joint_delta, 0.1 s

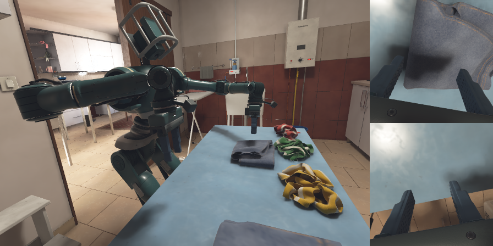R joints 67 89 -59 123 -89 93 -146, 349 -386 961, 8 0 -100, 1 -100 0, 49. L joints 77 29 -79 79 90 -80 48, 536 90 883, 0 -29 -96, 0 -96 29, 75. Torso joints 356. Base. Camera 588 -808 1172, -41 88 -25, 91 40 -8

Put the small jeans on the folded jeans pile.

L506470472488462486525500
